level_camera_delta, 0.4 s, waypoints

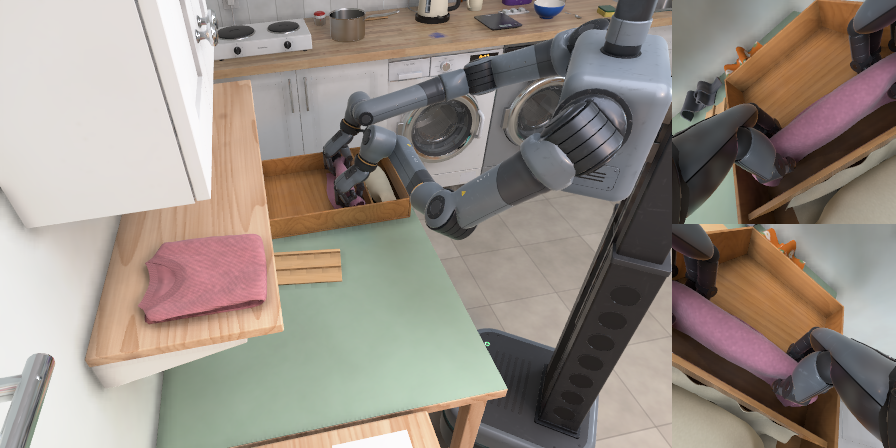R -23 840 1270, 16 99 0, -97 16 -17, 7, tips 18 34 123, 25 58 124, 6 57 124, -14 43 56. L 9 842 1108, 16 98 7, 97 -17 19, 10, tips 17 -32 123, 25 -59 124, 6 -57 124, -14 -43 57. Base. Camera 1699, -3 64 77, 100 5 0

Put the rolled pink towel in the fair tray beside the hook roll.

R503500501500500498493t500513496i499493498m500495498r500500500 L503501501500500498490t501489496i500504499m500505497r500501500 B500500500
